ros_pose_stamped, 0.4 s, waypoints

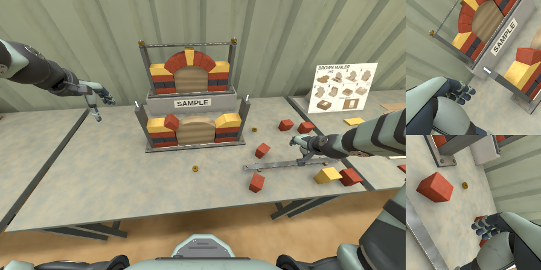R 466 -406 131, 4 -34 -94, 99 14 -1, 74, tips 13 -4 105, 18 83 105, 3 83 105, -10 83 102. L 495 320 331, -1 0 -100, -100 1 1, 74, tips 13 4 105, 18 -83 106, 3 -83 106, -10 -83 102. Base. Head 0 48. Camera 136 0 605, 67 0 -75, 0 -100 0
right_pose: {position: {x: 0.4660, y: -0.4062, z: 0.1307}, orientation: {x: 0.646, y: 0.744, z: -0.115, w: 0.127}}
right_gripper: {position: 0.0743}
right_thumb: {thumb_x: 0.0128, thumb_y: -0.0039, thumb_z: 0.1046}
right_index: {index_x: 0.0181, index_y: 0.0832, index_z: 0.1054}
right_middle: {middle_x: 0.0033, middle_y: 0.0829, middle_z: 0.1054}
right_ring: {ring_x: -0.0104, ring_y: 0.0831, ring_z: 0.1021}
left_pose: {position: {x: 0.4947, y: 0.3202, z: 0.3313}, orientation: {x: 0.703, y: -0.711, z: -0.004, w: 0.000}}
left_gripper: {position: 0.0738}
left_thumb: {thumb_x: 0.0129, thumb_y: 0.0037, thumb_z: 0.1049}
left_index: {index_x: 0.0181, index_y: -0.0828, index_z: 0.1057}
left_middle: {middle_x: 0.0032, middle_y: -0.0826, middle_z: 0.1056}
left_ring: {ring_x: -0.0103, ring_y: -0.0833, ring_z: 0.1024}
base: {forward: 0.0000, left: 0.0000, turn_left: 0.000}
head: {pan: -0.001, tilt: 0.836}

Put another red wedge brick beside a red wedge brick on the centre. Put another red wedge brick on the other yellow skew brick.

right_pose: {position: {x: 0.4647, y: -0.4080, z: 0.1307}, orientation: {x: 0.646, y: 0.744, z: -0.115, w: 0.128}}
right_gripper: {position: 0.0748}
right_thumb: {thumb_x: 0.0129, thumb_y: -0.0048, thumb_z: 0.1046}
right_middle: {middle_x: 0.0033, middle_y: 0.0830, middle_z: 0.1054}
right_ring: {ring_x: -0.0103, ring_y: 0.0827, ring_z: 0.1019}
left_pose: {position: {x: 0.4930, y: 0.3180, z: 0.3327}, orientation: {x: 0.704, y: -0.710, z: -0.004, w: 0.000}}
left_gripper: {position: 0.0741}
left_thumb: {thumb_x: 0.0130, thumb_y: 0.0045, thumb_z: 0.1048}
left_index: {index_x: 0.0181, index_y: -0.0837, index_z: 0.1059}
left_middle: {middle_x: 0.0033, middle_y: -0.0825, middle_z: 0.1055}
left_ring: {ring_x: -0.0103, ring_y: -0.0835, ring_z: 0.1024}
base: {forward: 0.0088, left: -0.0860, turn_left: -0.166}
